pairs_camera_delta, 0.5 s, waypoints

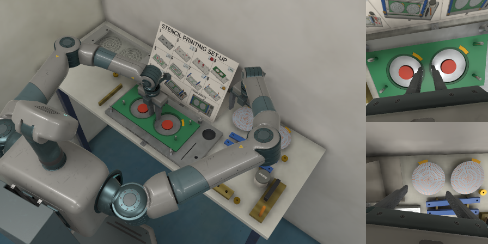R 260 -25 1549, 0 56 83, 66 62 -42, 128. L -125 -32 1601, 0 56 83, 78 52 -35, 30. Base. Camera 1339, 0 -56 -83

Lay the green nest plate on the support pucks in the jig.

R: position x=-1 y=+1 z=+2 grip=+1 | L: position x=+0 y=-1 z=-1 rotation rx=-0.4 ry=-0.2 rz=+0.1 grip=+15 | base forward=+0 left=+1 turn_left=+0.0
